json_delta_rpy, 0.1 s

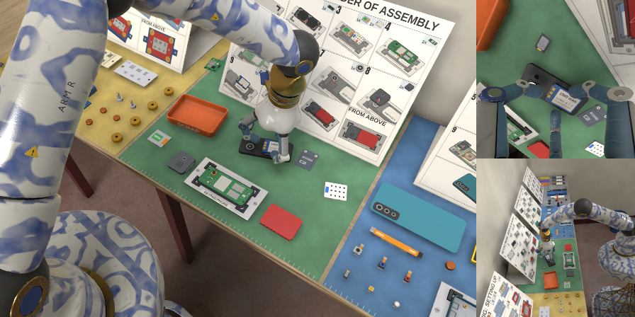R 556 4 18, -5 11 -99, 44 -89 -12, 44, tips 0 -30 132, 26 15 132, -26 15 132. Base. Camera 141 -272 647, 44 39 -81, 65 -76 -1

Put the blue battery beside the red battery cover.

{"arm": {"position": {"x": 0.0, "y": 0.2, "z": -1.5}, "grip": 0.25, "thumb": {"thumb_x": 0.0, "thumb_y": 3.0, "thumb_z": 0.0}, "index": {"index_x": -2.0, "index_y": -1.0, "index_z": -0.1}, "middle": {"middle_x": 2.2, "middle_y": -1.0, "middle_z": -0.1}}}
